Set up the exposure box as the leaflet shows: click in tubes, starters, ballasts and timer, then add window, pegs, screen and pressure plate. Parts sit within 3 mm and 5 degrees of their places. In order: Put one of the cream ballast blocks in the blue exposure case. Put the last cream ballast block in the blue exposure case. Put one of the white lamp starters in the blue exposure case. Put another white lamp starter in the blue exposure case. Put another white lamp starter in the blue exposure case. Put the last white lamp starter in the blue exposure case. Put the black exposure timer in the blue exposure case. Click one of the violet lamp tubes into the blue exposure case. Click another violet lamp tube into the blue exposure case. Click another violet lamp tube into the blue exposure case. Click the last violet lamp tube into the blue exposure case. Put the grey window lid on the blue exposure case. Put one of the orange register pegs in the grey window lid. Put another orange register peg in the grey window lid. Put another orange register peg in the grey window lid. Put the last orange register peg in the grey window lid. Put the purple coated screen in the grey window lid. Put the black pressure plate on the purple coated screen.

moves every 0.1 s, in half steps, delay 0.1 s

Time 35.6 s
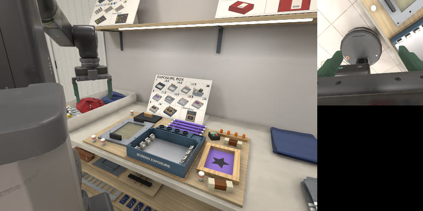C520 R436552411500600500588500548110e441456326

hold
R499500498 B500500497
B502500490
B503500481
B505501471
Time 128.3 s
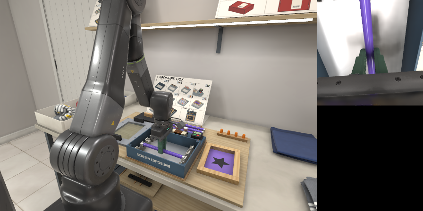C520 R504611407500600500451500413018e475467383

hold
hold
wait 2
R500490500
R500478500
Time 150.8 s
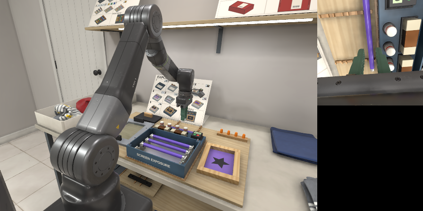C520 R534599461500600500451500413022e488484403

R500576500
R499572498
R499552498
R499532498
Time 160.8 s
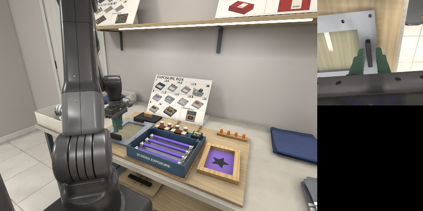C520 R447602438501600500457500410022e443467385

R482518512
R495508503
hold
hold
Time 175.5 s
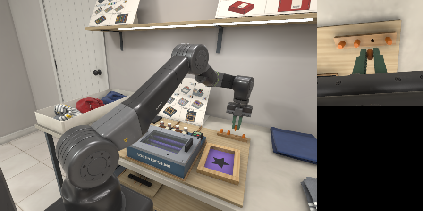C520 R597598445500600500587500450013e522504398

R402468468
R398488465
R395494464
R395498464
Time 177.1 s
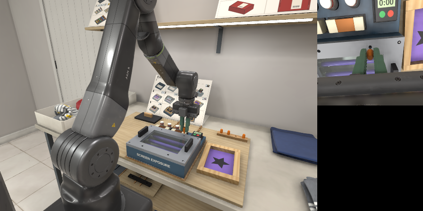C520 R529594423500600500587500451013e483468380

hold
hold
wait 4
R501500497
hold
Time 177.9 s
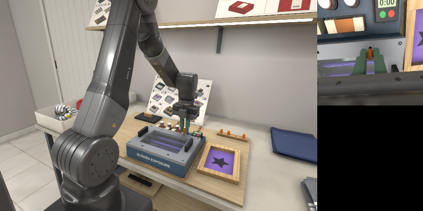C520 R530595422500600500587500451013e483468380

hold
hold
R498502501
R498506501
R500510500
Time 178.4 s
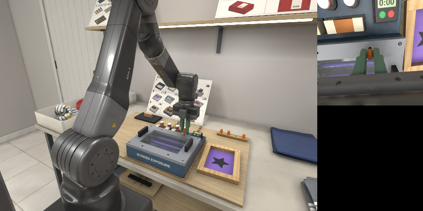C520 R530596423500600500587500451013e484468381

R499510498
R499510498
R499510498
R499508498
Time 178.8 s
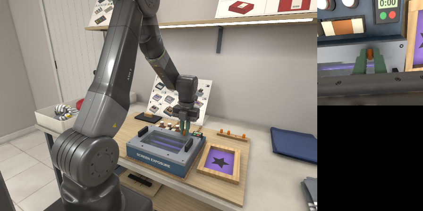C520 R530598423500600500587500451013e485469382

R499506498
hold
hold
R497500499500500500510
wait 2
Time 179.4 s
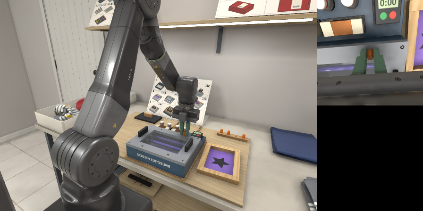C520 R530599423500600500587500451013e485470383

hold
R499498498
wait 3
R499490498
R499480498
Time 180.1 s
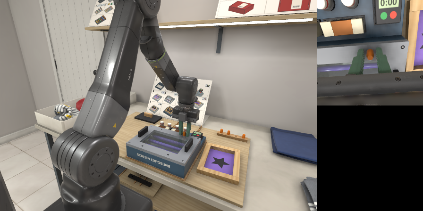C520 R530598423500600500587500451023e485469382

R503466501
R511458503
R529468511
R548486521
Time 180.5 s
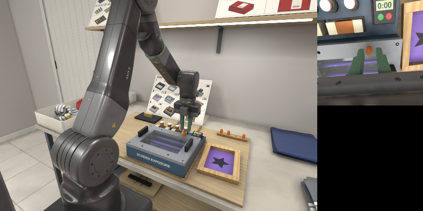C520 R533591424500600500587500451023e484468380

R569496530
R582498537
R590500539
R591500541
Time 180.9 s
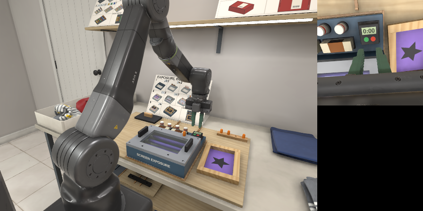C520 R550591432499600500587501451023e494475386

R594498542
R591500541
R591508541
R589518540
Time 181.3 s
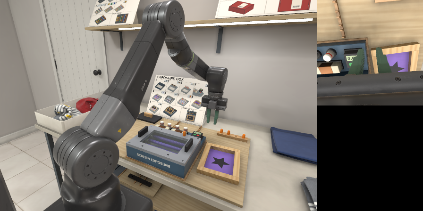C520 R570592441499600500587501451023e506486393

R585532537
R579546536
R570552532
R558548525
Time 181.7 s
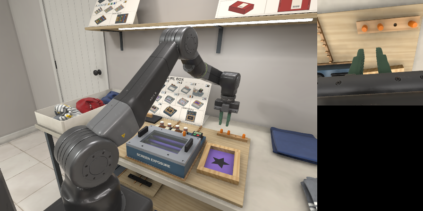C520 R588601449499600500587501451023e518503401

R537532516
R518516508
R506504503
hold
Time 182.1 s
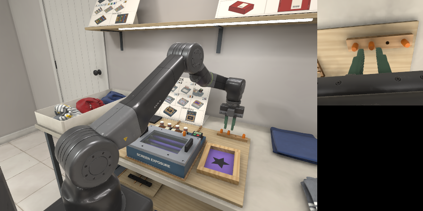C520 R593606451499600500587500451023e523511404

R497500499
hold
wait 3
R496496500
hold
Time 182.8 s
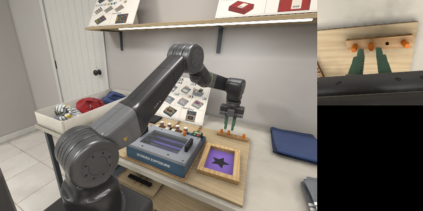C520 R593606451500600500587500451023e522511404

hold
hold
R502500499
R503502501
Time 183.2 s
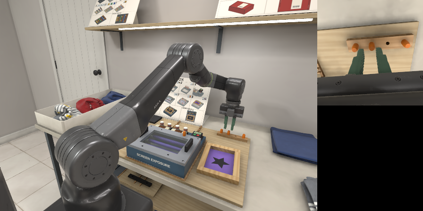C520 R593606451500600500587500451023e522511404

R503510501
R503516501
R502524499
R499528498
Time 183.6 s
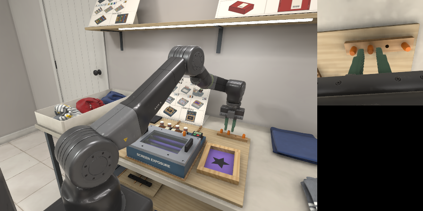C520 R594610452500600500587500451023e524513404

R497524499
R497512499
hold
R497498499
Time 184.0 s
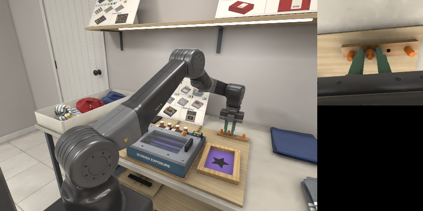C520 R594613451500600500587500451023e524515405

R497498499500500500487
hold
hold
hold
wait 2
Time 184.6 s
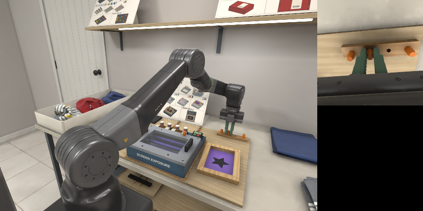C520 R594613451499600500587500451013e524515405

hold
R498498501500500500496
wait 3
R499488498
R496476497
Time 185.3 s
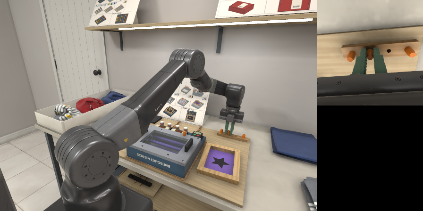C520 R594613452499600500587501451013e524515405

R492450498
R480430497
R457420492
R431426488
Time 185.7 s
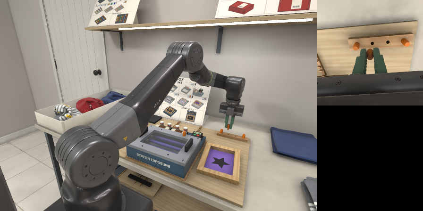C520 R590600451500600500587500451013e519505402

R409448484
R395472483
R390488483
R387496483
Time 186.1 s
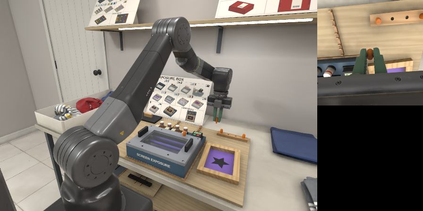C520 R569592448500600500587500451013e506489397

R387498483
R389498482500500500500
R389498482
R389498482
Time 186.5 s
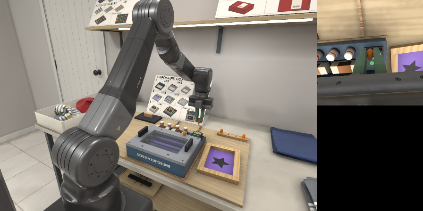C520 R545593444500600500587500451013e492478393

R389498482
R391498481
R391498481
R392500482
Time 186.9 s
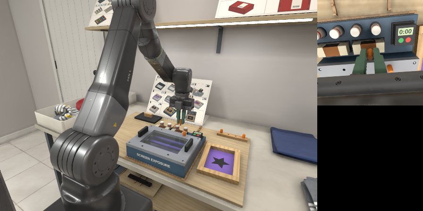C520 R522592440500600500587500451013e479470388

R402500484
R419500486
R449500490
R474502494
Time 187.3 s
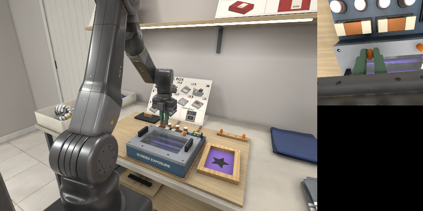C520 R504593438500600500587500451013e470467384

R491508496
R497512499
R500508500
hold
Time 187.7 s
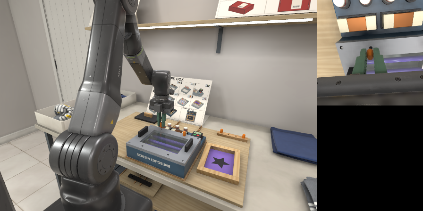C520 R503595438500600500587500451013e470467385

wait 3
R501500497
hold
hold
R501498497
hold
hold
R499502498
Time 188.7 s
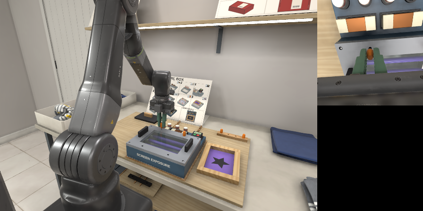C520 R504595437500600500587500451013e470467385

R499506498
R501510497
R501510497
R499512498
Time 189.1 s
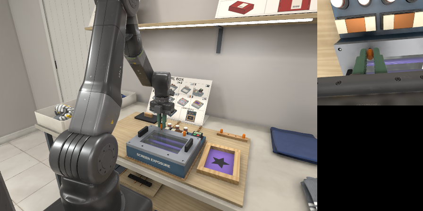C520 R504597437500600500587500451013e471468386

R499510498
R499508498
R499506498
R499504498
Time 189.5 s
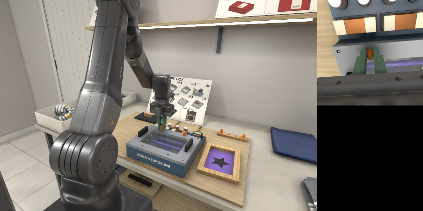C520 R504599438500600500587500451013e471469388

hold
hold
R499500498500500500510
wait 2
R501498497
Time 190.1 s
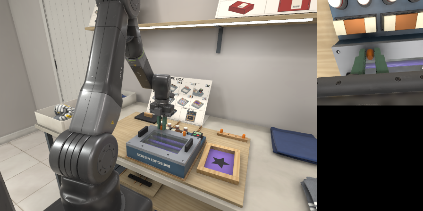C520 R504599438500600500587500451023e471469388

hold
hold
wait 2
R499490498
R499478498
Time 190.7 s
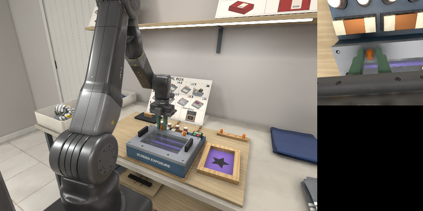C520 R504599437500600500587500451023e471469387

R504460500
R513450502
R535458506
R559476511
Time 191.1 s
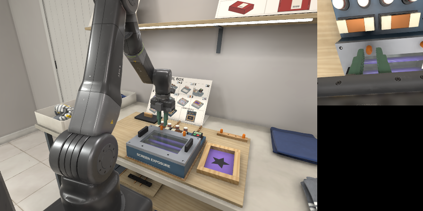C520 R506590438500600500587500451023e471466383

R581490519
R595496523
R601500522
R604500522
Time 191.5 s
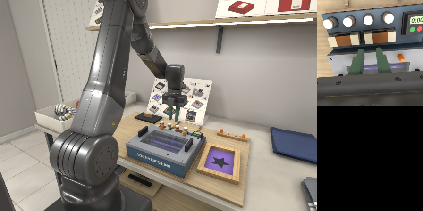C520 R524588442499600500587501451023e481471388

R604498522
R603498521
R601500522
R601502522
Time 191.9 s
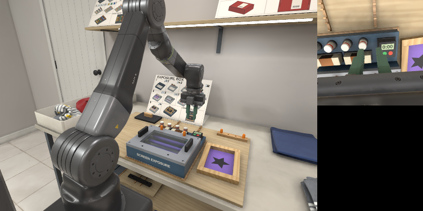C520 R546588447499600500587501451023e494479394

R599514522
R597526522
R591542520
R586552519
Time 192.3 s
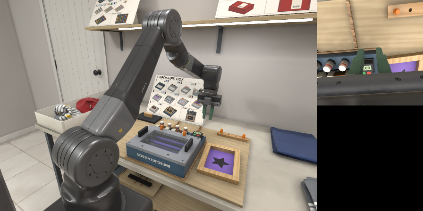C520 R568593452499600500587500451023e507492400

R578556516
R568552515
R544536510
R521518504
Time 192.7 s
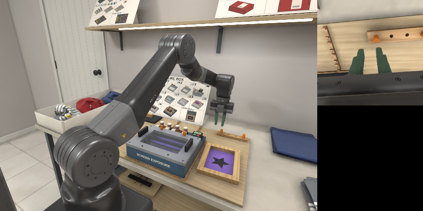C520 R584604456499600500587501450023e518507405

R505504502
hold
hold
hold
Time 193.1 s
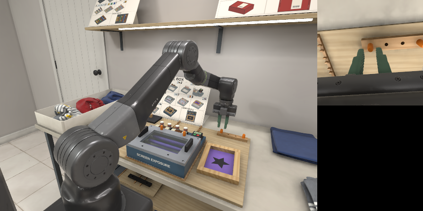C520 R586606456500600500587500451023e518508406

hold
hold
R496498500
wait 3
R499502498
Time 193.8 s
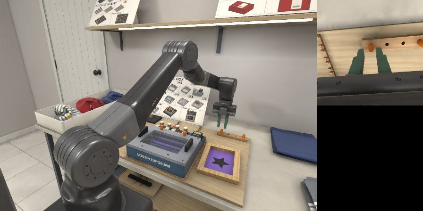C520 R586606456500600500587500451023e518508406

R502510499
R502524499
R499534498
R497528499
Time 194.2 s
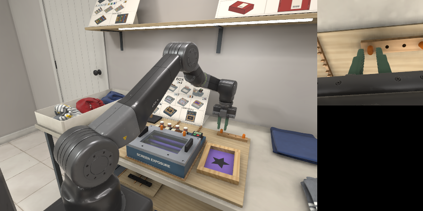C520 R586611456500600500587500451023e519511407

R497516499
R497506499
hold
hold
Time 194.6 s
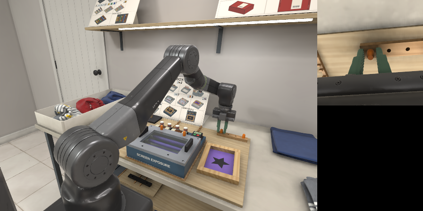C520 R586613456500600500587500451023e520512407

R499498498500500500487
hold
hold
hold
hold
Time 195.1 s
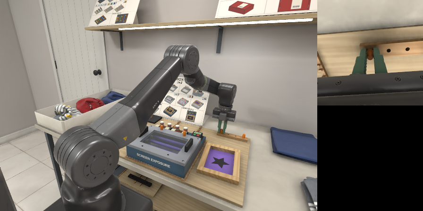C520 R586613456500600500587500451013e520512407

hold
R497490499500500500496
R497478499
R494454497
R487434493
R468420484
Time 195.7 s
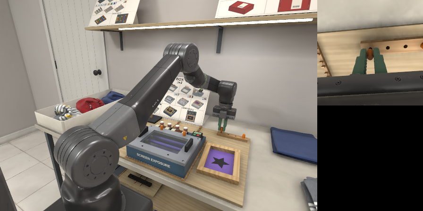C520 R586607456500600500587500451013e517507405

R449418474
R435424465
R426434461
R417452454
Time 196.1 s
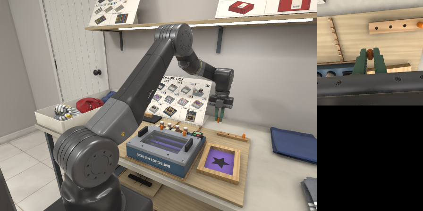C520 R575591450500600500587500451013e507489397

R409470452
R407486451
R406494450
R406498450
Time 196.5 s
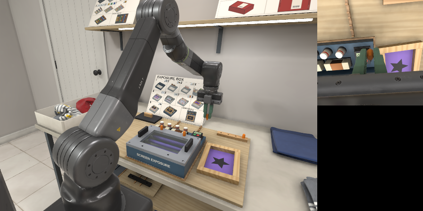C520 R555585440500600500587500451013e494476388

R405498448
R405498448
R406498450
R406498450
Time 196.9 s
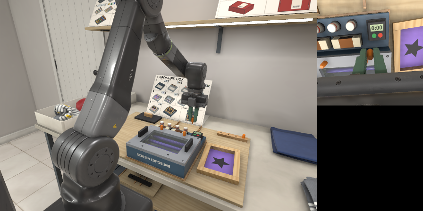C520 R535585429500600500587500451013e482467378

R406498450
R406498450
R407498449
R406498447
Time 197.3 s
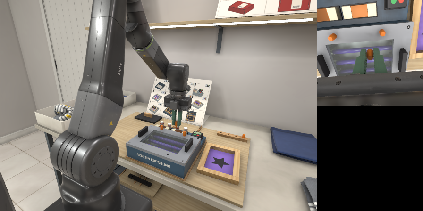C520 R515585419500600500587500451013e470460368

R405500448
R406500450
R411500451
R421508457
